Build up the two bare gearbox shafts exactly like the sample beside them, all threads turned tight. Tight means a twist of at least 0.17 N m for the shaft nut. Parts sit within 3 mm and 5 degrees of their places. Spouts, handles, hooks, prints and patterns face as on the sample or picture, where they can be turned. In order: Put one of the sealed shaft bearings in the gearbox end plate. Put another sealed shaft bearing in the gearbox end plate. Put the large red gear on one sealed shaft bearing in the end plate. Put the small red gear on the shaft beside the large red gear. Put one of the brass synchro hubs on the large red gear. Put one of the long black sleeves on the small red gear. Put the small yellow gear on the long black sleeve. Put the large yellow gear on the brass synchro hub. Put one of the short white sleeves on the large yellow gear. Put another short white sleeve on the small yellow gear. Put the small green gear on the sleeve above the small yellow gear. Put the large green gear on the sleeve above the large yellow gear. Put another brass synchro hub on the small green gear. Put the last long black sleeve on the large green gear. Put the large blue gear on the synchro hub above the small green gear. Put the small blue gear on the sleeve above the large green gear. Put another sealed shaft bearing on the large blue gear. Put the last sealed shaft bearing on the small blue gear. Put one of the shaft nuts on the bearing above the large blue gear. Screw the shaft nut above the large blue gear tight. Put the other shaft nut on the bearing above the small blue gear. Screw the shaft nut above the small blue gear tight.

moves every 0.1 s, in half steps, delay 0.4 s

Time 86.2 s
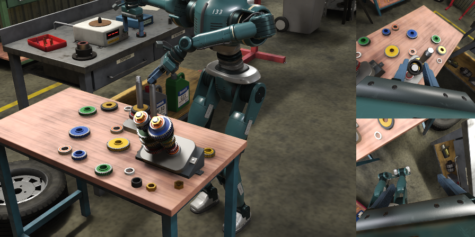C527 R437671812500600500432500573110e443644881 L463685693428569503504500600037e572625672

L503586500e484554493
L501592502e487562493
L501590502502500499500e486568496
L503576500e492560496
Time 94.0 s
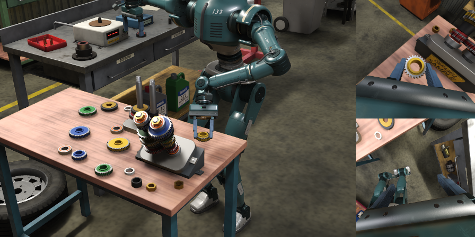C527 R438671812500600500432500573110e443644881 L513722646491570429401500513049e587658669

L443434554501538502500
L445434552501538502500
L445434552498538501500
Re501500502 L445434552498538501500e480468498
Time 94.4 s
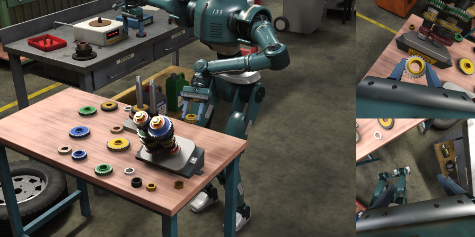C527 R438671812500600500432500573110e443644881 L501708658471570434408500540049e586652669

L445434552500538500500e477464500
L445434552500536500500e474468500
L445434552501536502500e477472500
L445436552500538503500e474472503
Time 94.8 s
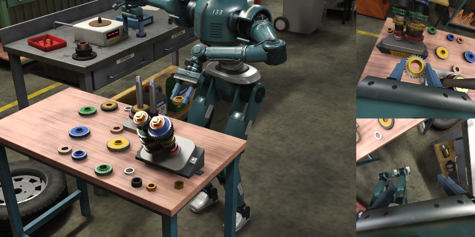C527 R438671812500600500432500573110e443644881 L489694670454569445424500565049e582647668

L447456553500538503500e473478504
L448474550500536500500
L457494542500530500500
L468506534500522503500
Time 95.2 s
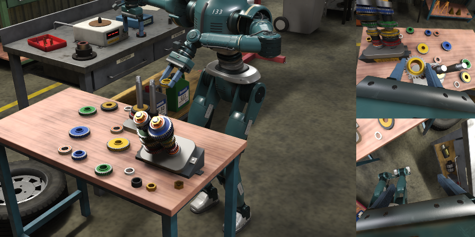C527 R438671812500600500432500573110e443644881 L477680681440570460445500583049e577640669

L479512522501516502500
L487510513500510500500
L493508508
L498504504500502500500
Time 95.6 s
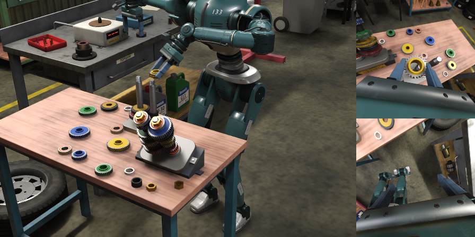C527 R437671812500600500432500573110e443644881 L468677690434570474463500593049e572638669

hold
hold
hold
L496506501
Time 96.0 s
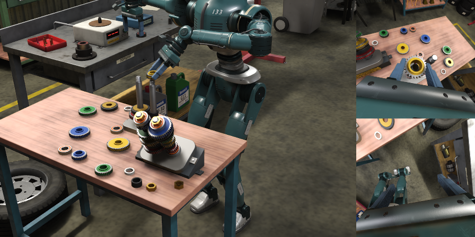C527 R437671812500600500432500573110e443644881 L465680693432570478469500595049e569640669

L491512502498500501500
L493520501
L497526500
L500530500
L501530502
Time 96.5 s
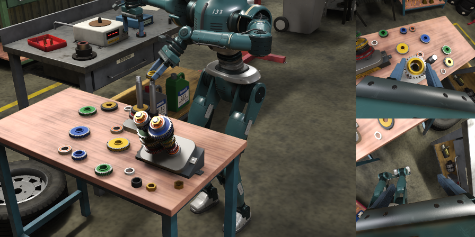C527 R438671812500600500432500573110e443644881 L465681693432570478470500595049e568641669

L501536502
L501546502e499520498
Re499500498 L500564500e498528501
L500576500e494538502
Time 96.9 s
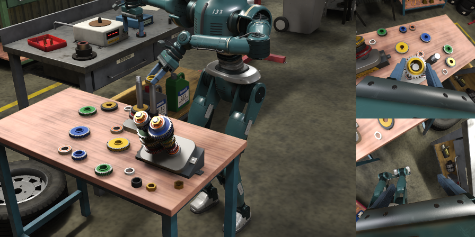C527 R438671812500600500432500573110e443644881 L464686693431569478470500595049e568645669

L503582500e497542503
L503580500
L501564502
L501548502
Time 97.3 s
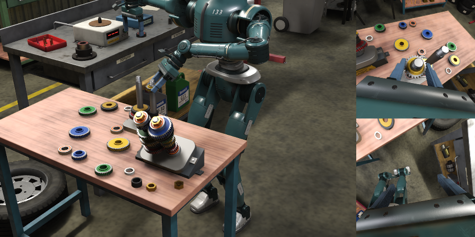C527 R437671812500600500432500573110e443644881 L464698693431569478470500595049e567651669

L503530500
L501518502
L503508500
hold
